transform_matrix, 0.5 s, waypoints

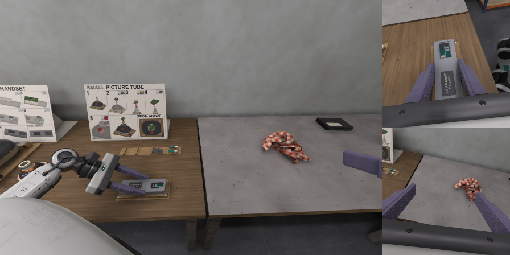R 426 -186 370, 70 46 -54, 56 -83 1, 128. L 309 331 40, 38 -69 -62, -87 -48 0, 49. Base. Head 27 39. Camera 146 39 547, 69 35 -63, 45 -89 0
right matrix: 0.443 0.559 0.701 0.426 0.312 -0.829 0.464 -0.186 0.840 0.013 -0.542 0.370; gripper: 0.128
left matrix: 0.298 -0.875 0.382 0.309 -0.542 -0.484 -0.687 0.331 0.786 -0.002 -0.618 0.040; gripper: 0.049
base: 0.000 0.000 0.000
head: 0.471 0.681

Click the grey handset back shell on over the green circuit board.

left matrix: 0.297 -0.875 0.382 0.309 -0.541 -0.484 -0.688 0.331 0.787 -0.002 -0.617 0.037; gripper: 0.060
head: 0.473 0.680
